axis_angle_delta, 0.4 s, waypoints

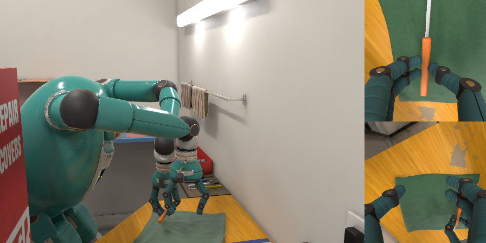R 442 -359 849, -1 0 -100, -99 16 1, 61, tips 0 -39 145, 12 39 147, -12 38 147. L 369 -179 758, -1 1 -100, 97 -24 -1, 7, tips 0 12 145, 12 -12 146, -12 -12 146. Base. Camera 450 -1302 1276, -2 98 -18, 100 2 0

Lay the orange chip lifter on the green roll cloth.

right position: 0.0 0.0 0.0; gripper: 6.1; thumb: 0.0 0.0 0.0; index: 0.0 0.0 0.0; middle: 0.0 0.0 0.1
left position: -0.4 -0.9 -2.5; rotation: -0.08 -0.05 1.00 5.4; gripper: 0.0; thumb: 0.0 -1.0 -0.4; index: 0.0 0.7 -0.3; middle: 0.0 0.8 -0.3
base: 0.0 0.0 0.0
